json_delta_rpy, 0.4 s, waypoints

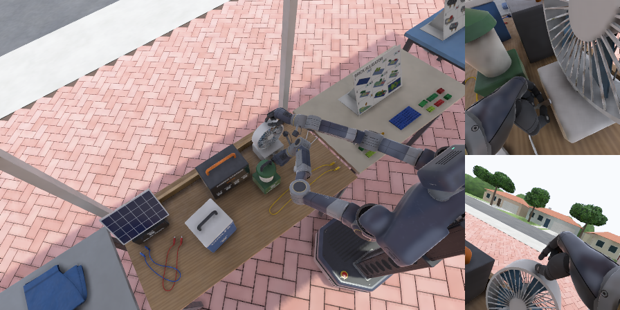R 747 203 316, 50 47 -73, 75 19 63, 2, tips 15 34 125, 16 58 125, 6 43 74, -10 40 66, -22 39 60. L 669 202 35, 41 -11 -90, -1 -99 12, 0, tips 18 -36 106, 19 -57 108, 6 -45 62, -10 -43 56, -22 -42 51. Base. Camera 92 682 1426, 47 -17 -87, -53 -84 -13

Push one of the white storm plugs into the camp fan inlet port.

{"right": {"position": {"x": 1.9, "y": 0.6, "z": 32.9}, "rotation": {"roll": -0.1, "pitch": 0.3, "yaw": -0.1}, "grip": 0.05, "thumb": {"thumb_x": 0.1, "thumb_y": -0.4, "thumb_z": 0.4}, "index": {"index_x": -0.1, "index_y": 0.1, "index_z": -0.2}, "middle": {"middle_x": 0.0, "middle_y": 0.0, "middle_z": 0.1}, "ring": {"ring_x": 0.0, "ring_y": 0.1, "ring_z": 0.0}, "little": {"little_x": 0.1, "little_y": -0.1, "little_z": 0.0}}, "left": {"position": {"x": 0.9, "y": -0.1, "z": 5.7}, "rotation": {"roll": 0.0, "pitch": -0.1, "yaw": -0.2}, "grip": 0.08, "thumb": {"thumb_x": 1.0, "thumb_y": 6.3, "thumb_z": 2.0}, "index": {"index_x": -1.1, "index_y": -5.6, "index_z": 0.2}, "middle": {"middle_x": 0.0, "middle_y": 0.0, "middle_z": -0.1}, "ring": {"ring_x": -0.1, "ring_y": -0.2, "ring_z": -0.3}, "little": {"little_x": 0.4, "little_y": 0.0, "little_z": 0.0}}, "base": {"forward": 0.1, "left": 0.0, "turn_left": 0.0}}
